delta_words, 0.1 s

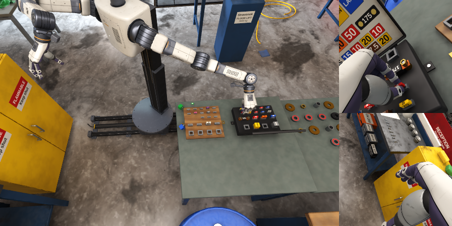R -596 639 627, 0 100 0, -67 0 -74, 96, tips 15 -12 123, 21 106 124, 4 106 125, -13 107 122, -28 104 102. L 445 1066 621, 1 99 -12, -6 12 99, 0, tips 15 -40 124, 16 -55 126, 7 -45 63, -10 -43 56, -22 -41 51. Base. Camera 2019, -3 86 50, 100 4 0

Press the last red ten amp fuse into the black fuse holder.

R right 1 near 1 tipaway 0 L right 3 down 5 away 1 tipaway 0t503484494i503515494m500500500r500500500l500500500 B500500500
